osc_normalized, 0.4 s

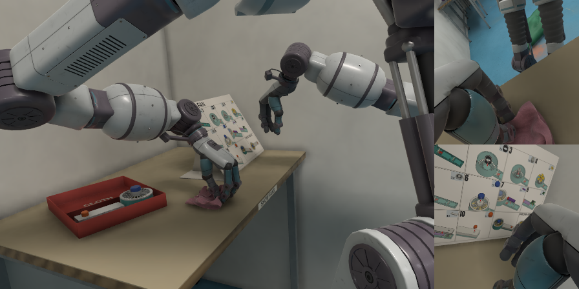R 613 -36 160, 1 0 -100, 99 17 1, 32, tips 22 32 153, 30 84 155, 6 84 154. L 422 205 21, 1 1 -100, 64 77 1, 0, tips 22 -49 152, 30 -68 154, 6 -65 152. Base. Camera -432 378 358, 96 -20 -21, -22 -97 -8

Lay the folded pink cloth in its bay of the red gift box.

[0.000, 0.000, 0.000, 0.000, 0.000, 0.000, 0.46, 0.000, 0.000, 0.000, 0.000, 0.000, 0.000, 0.000, 0.000, 0.000, -0.001, 0.000, 0.014, 0.000, 0.000, 0.000, 1.00, 0.000, 0.000, 0.000, 0.000, 0.000, 0.000, 0.000, 0.000, 0.000, 0.000, 0.000, 0.000]
